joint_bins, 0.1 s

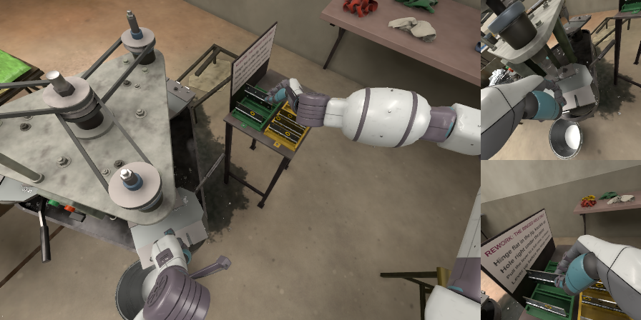R joints 66 105 -38 111 43 -58 141, 683 -749 855, 66 -1 -75, -2 -100 0, 0, tips 22 48 152, 30 65 154, 6 65 153. L joints 116 20 -75 119 53 -98 74, 629 -134 783, -12 4 -99, -95 29 13, 0, tips 45 -96 117, 40 -136 149, 7 -50 80. Torso joints 209. Base. Camera 512 -158 1461, 19 -44 -88, -85 -52 8

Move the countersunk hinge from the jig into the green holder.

127 127 126 129 125 129 131 0 128 128 128 128 128 128 128 128 128 128 128 128 129 128 128 128 0 128 128 128 128 128 128 128 128 128 128 128 128 128
